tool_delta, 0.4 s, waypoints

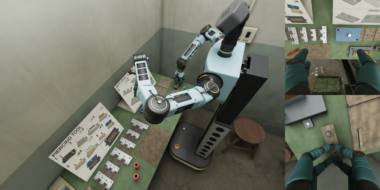R 281 952 982, 0 100 0, -70 0 71, 7, tips 19 -11 130, 19 12 130, -19 6 128, -19 -7 128. L -46 640 608, 0 100 0, 49 0 87, 112, tips 19 66 131, 19 -66 131, -19 -66 131, -19 66 131. Base. Camera 1002, -6 75 66, 100 8 0

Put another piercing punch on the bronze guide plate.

R514490455500500505493t500507498i500489496m500495498r500505498 L500500500500500500500 B500500500
